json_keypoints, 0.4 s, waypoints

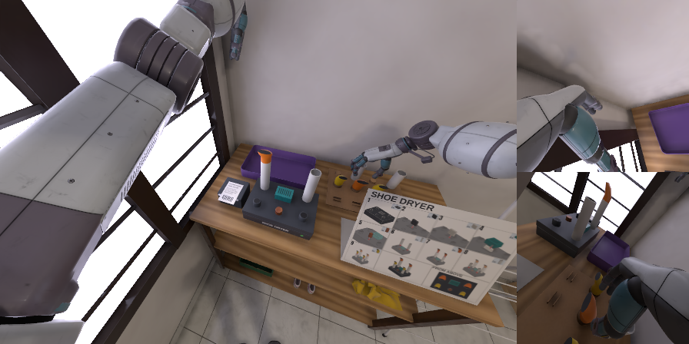R 661 -532 128, 0 -1 -100, 38 92 -1, 62, tips 21 17 153, 33 99 154, 9 99 154. L 923 47 550, -26 22 -94, -96 -4 26, 119, tips 21 14 152, 30 -130 154, 6 -130 154. Base. Camera 133 -4 711, 69 -3 -72, -5 -100 0
{"right": {"points": [660.8, -531.2, 248.3, 645.5, -569.7, 128.5, 676.7, -494.3, 128.1], "thumb": [21.3, 16.9, 152.9], "index": [33.4, 98.9, 154.4], "middle": [8.8, 98.9, 154.3]}, "left": {"points": [955.0, 19.8, 662.5, 856.4, 43.9, 568.0, 990.4, 49.7, 531.8], "thumb": [21.4, 13.6, 151.9], "index": [29.9, -129.6, 153.6], "middle": [5.8, -130.1, 154.5]}, "base": [0.0, 0.0, 0.000]}

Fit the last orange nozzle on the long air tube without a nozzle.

{"right": {"points": [661.4, -531.5, 170.8, 645.5, -570.2, 51.0, 677.6, -494.4, 50.6], "thumb": [21.4, 16.5, 153.0], "index": [33.9, 99.2, 154.1]}, "left": {"points": [955.5, 19.5, 661.6, 856.8, 43.6, 567.2, 990.9, 49.4, 530.9], "thumb": [21.4, 13.5, 151.9]}, "base": [-0.1, 0.0, 0.001]}
